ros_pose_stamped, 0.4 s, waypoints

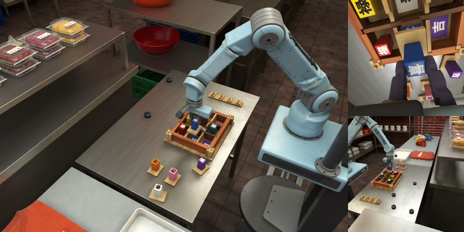R 485 215 135, 1 0 -100, -100 1 -1, 25. Camera 142 1046 938, 35 -67 -66, -88 -48 3
pose: {position: {x: 0.4853, y: 0.2146, z: 0.1348}, orientation: {x: -0.704, y: 0.710, z: -0.004, w: 0.000}}
gripper: {position: 0.0247}

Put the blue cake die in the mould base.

pose: {position: {x: 0.4843, y: 0.2145, z: 0.1267}, orientation: {x: -0.705, y: 0.709, z: -0.003, w: 0.000}}
gripper: {position: 0.0149}
